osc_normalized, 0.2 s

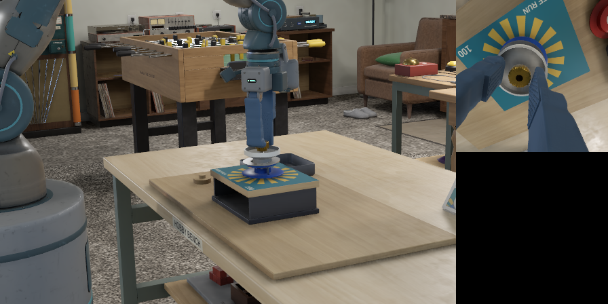R 541 -1 149, -1 0 -100, 71 70 -1, 35. Camera -70 -1352 460, 36 91 -22, 93 -37 -4

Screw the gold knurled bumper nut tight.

[-0.042, 0.019, 0.004, 0.002, -0.012, 0.718, 0.23]
